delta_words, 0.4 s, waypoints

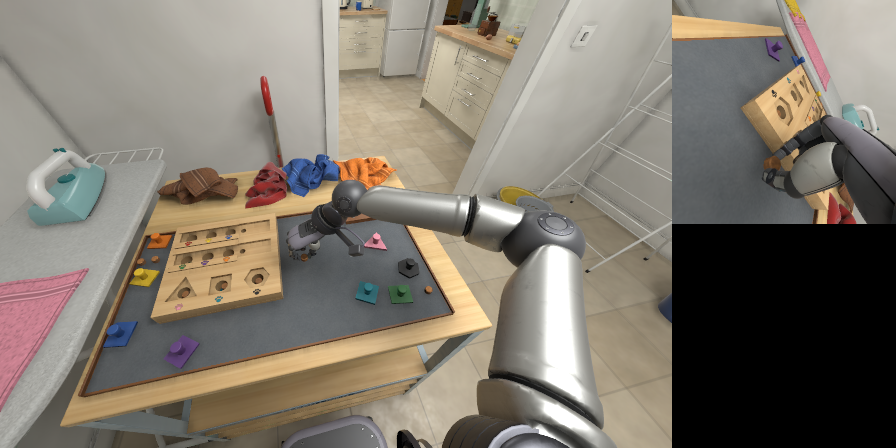R -76 474 341, -6 99 15, -98 -3 -22, 5, tips 12 26 104, 13 51 105, 5 36 58, -8 35 51. Base. Head -12 47. Camera 1400, 0 73 68, 100 0 0

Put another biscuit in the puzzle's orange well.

R left 153 away 25 tipaway 17 tipleft 4 close 5t501506498i501495499m500500500r500500500 B500500500
